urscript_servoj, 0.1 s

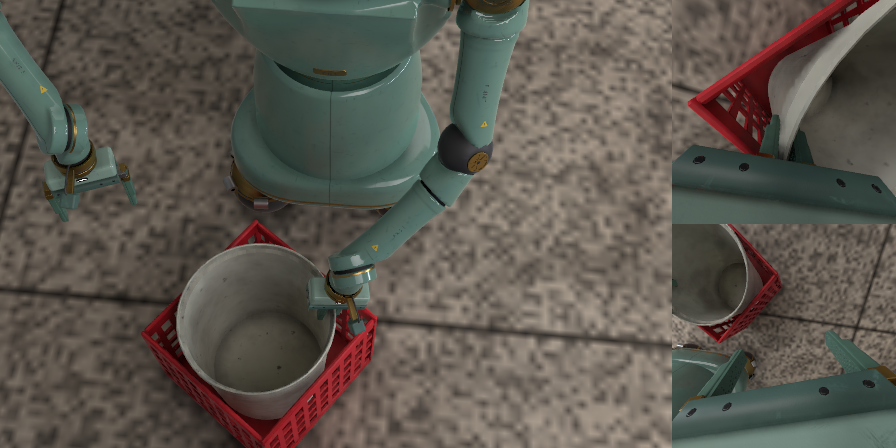R joints 117 89 -131 127 -138 60 -168, 420 -386 538, 13 6 -99, 36 -93 -1, 110. L joints 48 5 -63 53 45 -57 71, 489 20 274, 8 -22 -97, 16 -96 23, 12. Torso joints 53. Camera 1071 88 1889, -43 -4 -90, -9 100 0
servoj([2.0424, 1.5470, -2.2898, 2.2211, -2.4040, 1.0442, -2.9337]) # right
rq_move(0) # right
servoj([0.8379, 0.0803, -1.1042, 0.9287, 0.7916, -0.9903, 1.2333]) # left
rq_move(226) # left
set_torso([0.053])

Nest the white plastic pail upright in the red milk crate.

servoj([2.0418, 1.5465, -2.2903, 2.2201, -2.4037, 1.0426, -2.9332]) # right
servoj([0.8409, 0.0687, -1.1054, 0.9039, 0.7835, -0.9755, 1.2281]) # left
rq_move(199) # left
